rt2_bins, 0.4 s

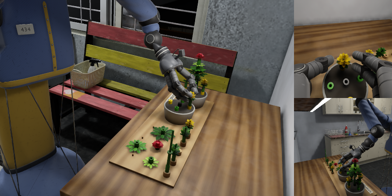R 784 283 138, 79 2 -62, 3 -100 1, 40, tips 0 -32 176, 15 30 178, -15 31 178. Base. Camera 1231 -528 571, -56 69 -46, 75 66 8

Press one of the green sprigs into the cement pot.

0 110 93 161 129 125 122 185 128 128 128 128 128 128 128 128 128 128 128 128
